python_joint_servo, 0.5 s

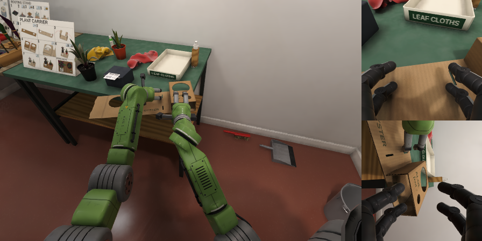R joints -23 -17 57 84 -12 -64 48, 654 -62 960, 97 -2 -25, 25 -11 96, 50, tips 18 -33 146, 18 33 146, -18 32 146, -18 -33 147. L joints -9 32 31 48 18 -64 107, 831 72 890, 81 -14 -56, -17 -98 0, 80, tips 18 48 146, 18 -48 147, -18 -48 147, -18 48 147. Torso joints 558. Base. Head -6 45. Camera 111 -9 1407, 70 -8 -71, -11 -99 0
right.servo_j([-0.406, -0.291, 1.004, 1.464, -0.215, -1.117, 0.844])
right.gripper.move(0.050)
right.move_thumb(0.018, -0.033, 0.146)
right.move_index(0.018, 0.033, 0.146)
right.move_middle(-0.018, 0.032, 0.146)
right.move_ring(-0.018, -0.033, 0.147)
left.servo_j([-0.161, 0.565, 0.533, 0.834, 0.320, -1.125, 1.860])
left.gripper.move(0.080)
left.move_thumb(0.018, 0.048, 0.146)
left.move_index(0.018, -0.048, 0.147)
left.move_middle(-0.018, -0.048, 0.147)
left.move_ring(-0.018, 0.048, 0.147)
torso.move(0.558)
base.move(0.000, 0.000, 0.000)
head.move(-0.111, 0.792)

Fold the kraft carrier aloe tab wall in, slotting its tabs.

right.servo_j([-0.308, -0.110, 1.097, 1.269, 0.104, -1.362, 1.309])
right.move_index(0.018, 0.032, 0.146)
left.servo_j([-0.161, 0.569, 0.519, 0.822, 0.314, -1.116, 1.858])
left.gripper.move(0.081)
left.move_thumb(0.018, 0.048, 0.147)
left.move_index(0.018, -0.049, 0.147)
